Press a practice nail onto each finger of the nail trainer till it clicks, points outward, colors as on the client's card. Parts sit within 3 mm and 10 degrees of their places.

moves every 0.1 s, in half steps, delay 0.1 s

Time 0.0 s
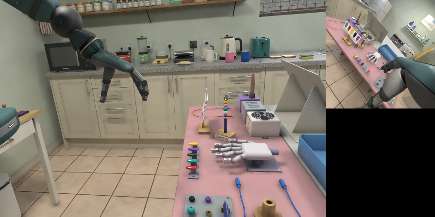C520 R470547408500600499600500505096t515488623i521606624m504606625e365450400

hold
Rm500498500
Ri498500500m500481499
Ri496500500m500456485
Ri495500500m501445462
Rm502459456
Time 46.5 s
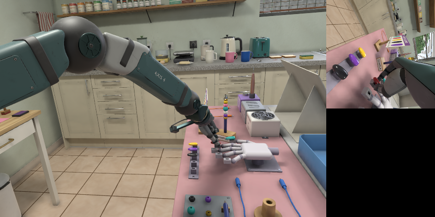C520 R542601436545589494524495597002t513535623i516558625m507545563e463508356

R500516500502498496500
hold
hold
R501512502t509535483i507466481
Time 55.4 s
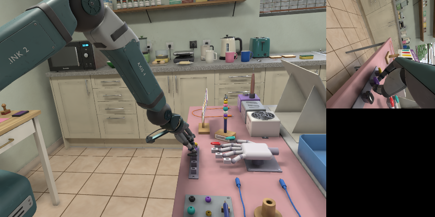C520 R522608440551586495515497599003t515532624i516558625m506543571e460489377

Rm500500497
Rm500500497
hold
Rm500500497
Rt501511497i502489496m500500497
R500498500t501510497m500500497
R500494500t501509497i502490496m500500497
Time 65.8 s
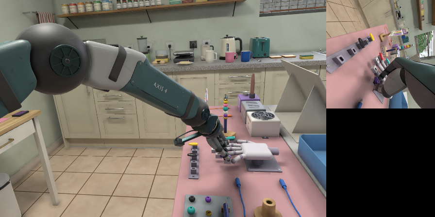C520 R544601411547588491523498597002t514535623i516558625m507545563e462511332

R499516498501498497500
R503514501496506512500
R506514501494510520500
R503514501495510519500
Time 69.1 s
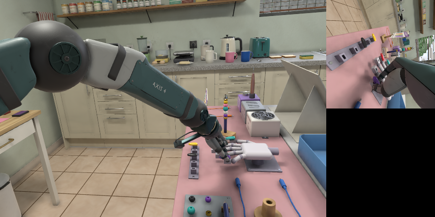C520 R544601411549586491519500598004t517533624i516558625m507545562e462510332

Rt500499500i499501500
Rt500497500i499503500
Rt501495500i500505500
R500502500t500495500i500507499m500499505
Rt499498500i500505500m500499504
Rm500499507
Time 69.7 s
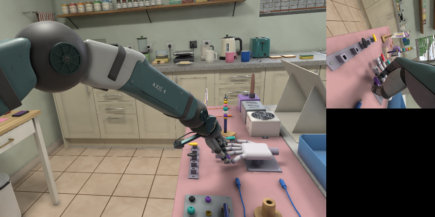C520 R544601411549587491519500598011t517528624i516563625m507544563e462510333

Rt499501500
hold
R499496498m499500502
R496482498t499500500m499500502
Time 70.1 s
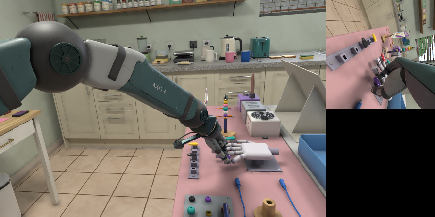C520 R544601411549587491519500598012t516528624i515566626m507543570e462510333

R487468494m500500502
R455472481502498499500m500500502
R422486465502496499500m500500502
R406500457502496499500m500500502
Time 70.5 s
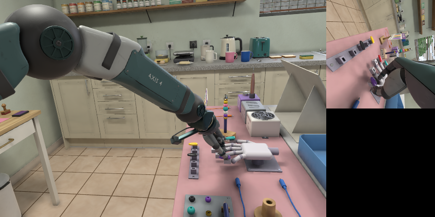C520 R540596409549586491519499598012t515528624i516566626m506543572e460502331

R408508458503496501500
R424520464501496502500
R441528473
R458528481500498500500
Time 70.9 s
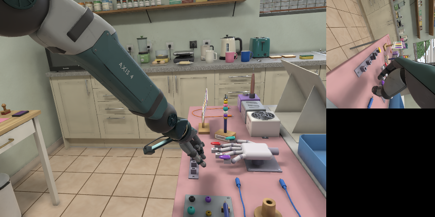C520 R522598401550586495516497599012t515528624i516566626m506543574e453489328

R472518489500498500500
R485508495
hold
hold
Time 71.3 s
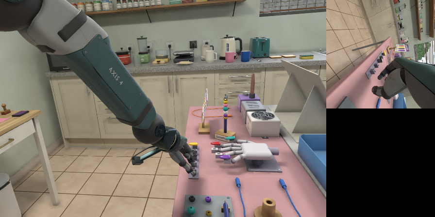C520 R516602398550586496514497599012t515528624i516566626m506543574e452488329

hold
B504500500
B516500500
B532500500
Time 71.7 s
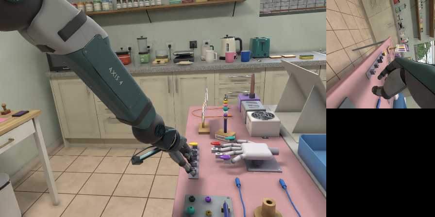C520 R516601399550587496514497599012t515528624i516566626m506543574e452488329

R500504504 B546500500
B554500501
B555500501
B549500500
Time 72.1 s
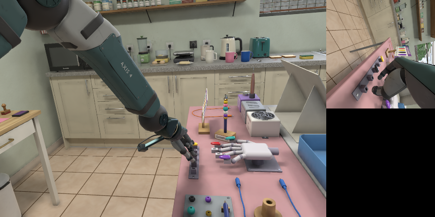C520 R518602418550587496514497599012t515528624i516566626m506543574e454488346

B536500500
B519500500
hold
hold
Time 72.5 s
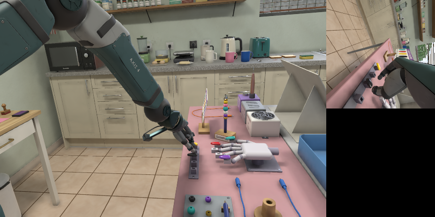C520 R520602431550587495514497599012t515528624i516566626m506543574e456488361

hold
hold
hold
hold
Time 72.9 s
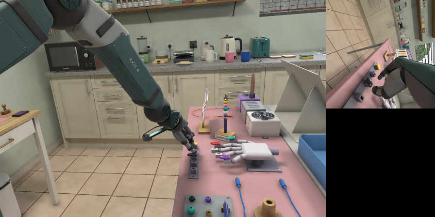C520 R520602431550587496514497599012t515528624i516566626m506543574e456488361

R501508497
R501518497
R501522497
R502520499501502502500
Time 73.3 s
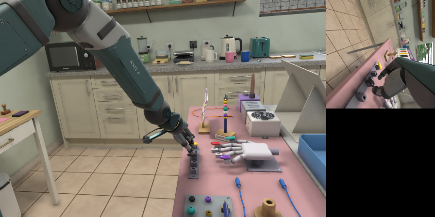C520 R520604430550587495514497599012t515528624i516566626m506543574e456489361

R500516500
R500512500
R500508500
hold
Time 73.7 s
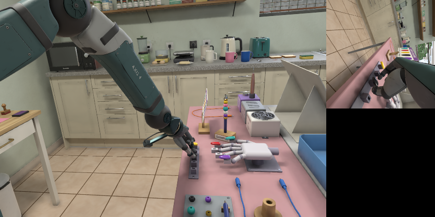C520 R520607430549587495515497599012t515528624i516566626m506543574e457491362

R500502500
hold
R500502500
hold
hold
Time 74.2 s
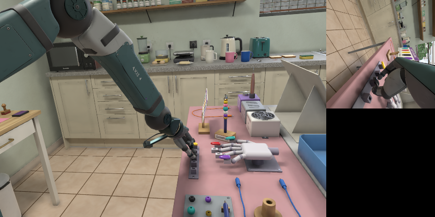C520 R520608430549587495515497599012t515528624i516566626m506543574e457492362

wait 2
Rt500504500i500495500
hold
Ri500495500
Rt500503500i500494500
Rt500503500i500494500
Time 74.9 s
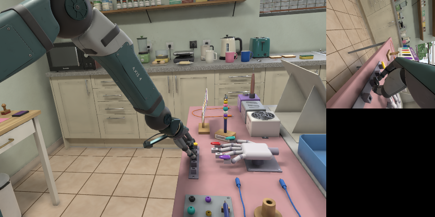C520 R520608430549587495515497599006t515531624i516562626m506543574e457492362

Rt500501501
Rt500503499i501495498
Rt501509497i502491496m500500497
Rt501513496i502487495
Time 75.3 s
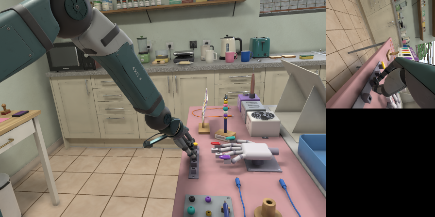C520 R520608430549587495515497599004t515532625i516559626m506543574e457492362

Rt501512496m500500497
Rt501512496m500500497
Rm500500497
Rm500500497
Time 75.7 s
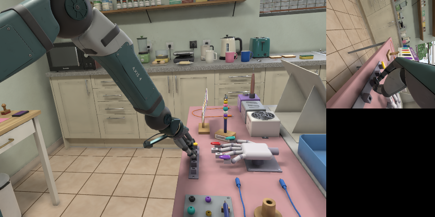C520 R520608430549587495515497599003t515533624i516558625m507543570e457492362

hold
Rm500500497
Rt501510497i502488496m500500497
R500496500i502489496m500500497
R500494500t501509498m500500497
